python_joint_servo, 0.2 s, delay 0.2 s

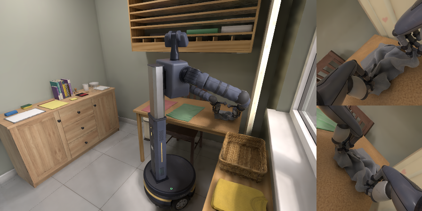R joints 62 44 -95 76 112 -23 -49, 582 -177 97, 8 11 -99, 55 82 14, 0, tips 14 41 124, 21 53 126, 5 48 124, -13 47 121, -27 49 109. L joints 50 0 -90 79 8 -99 109, 506 -46 102, 12 6 -99, -87 -47 -14, 0, tips 14 -36 123, 20 -44 123, 2 -48 125, -12 -47 121, -27 -49 109. Torso joints 763. Base. Camera -574 -1112 788, 36 85 -39, 91 -40 -3
right.servo_j([1.088, 0.767, -1.657, 1.324, 1.959, -0.407, -0.856])
right.gripper.move(0.000)
right.move_thumb(0.014, 0.041, 0.124)
right.move_index(0.021, 0.053, 0.126)
right.move_middle(0.005, 0.048, 0.124)
right.move_ring(-0.013, 0.047, 0.121)
right.move_little(-0.027, 0.049, 0.109)
left.servo_j([0.870, 0.002, -1.564, 1.377, 0.143, -1.721, 1.903])
left.gripper.move(0.000)
left.move_thumb(0.014, -0.036, 0.123)
left.move_index(0.020, -0.044, 0.123)
left.move_middle(0.002, -0.048, 0.125)
left.move_ring(-0.012, -0.047, 0.121)
left.move_little(-0.027, -0.049, 0.109)
torso.move(0.763)
base.move(0.000, 0.000, 0.000)

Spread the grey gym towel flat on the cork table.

right.servo_j([1.107, 0.788, -1.629, 1.365, 1.974, -0.399, -0.844])
right.move_thumb(0.019, 0.069, 0.110)
right.move_index(0.019, 0.031, 0.116)
right.move_middle(0.005, 0.041, 0.121)
right.move_ring(-0.013, 0.048, 0.122)
left.servo_j([0.913, 0.050, -1.594, 1.475, 0.137, -1.776, 1.916])
left.move_thumb(0.018, -0.063, 0.111)
left.move_index(0.019, -0.031, 0.117)
left.move_middle(0.005, -0.039, 0.121)
left.move_ring(-0.012, -0.048, 0.121)
left.move_little(-0.028, -0.049, 0.109)
